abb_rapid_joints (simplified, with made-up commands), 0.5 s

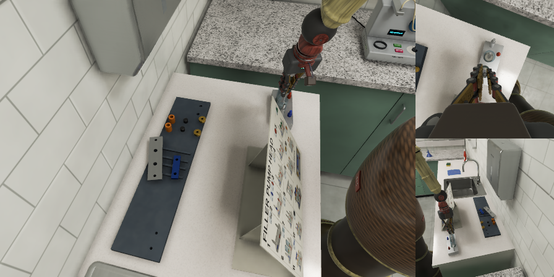R joints 24 6 47 103 -41 15 77, 462 -239 146, 11 -24 -96, -88 -47 1, 9. Torso joints 434. Base. Camera 480 478 779, 21 -56 -81, -94 -33 -1
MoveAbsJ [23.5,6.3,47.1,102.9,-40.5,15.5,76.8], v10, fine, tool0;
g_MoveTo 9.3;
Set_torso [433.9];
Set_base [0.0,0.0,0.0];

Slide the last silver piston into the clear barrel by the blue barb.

MoveAbsJ [23.4,6.0,52.9,98.9,-45.6,14.4,82.1], v50, fine, tool0;
g_MoveTo 0.0;
Set_base [0.0,-0.1,0.0];
